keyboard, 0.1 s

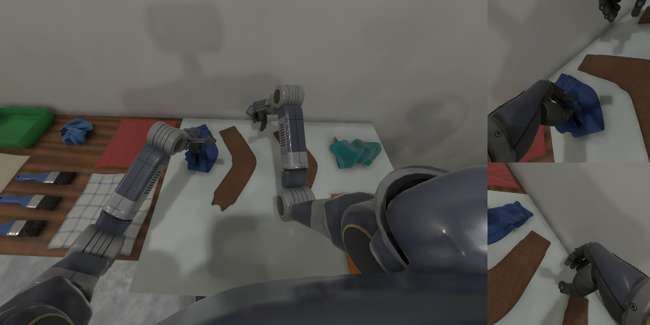R 61 530 529, -1 100 2, -42 -2 91, 36, tips 15 21 124, 21 72 126, 4 72 125, -13 73 122, -27 75 110. L -174 552 407, 0 100 0, -3 0 -100, 0, tips 16 -48 121, 23 -60 127, 3 -55 125, -13 -50 122, -28 -52 110. Base. Head -17 57. Camera 1431, 0 84 54, 100 0 0

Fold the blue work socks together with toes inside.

R> d4 L> d1 f4 w7 q1
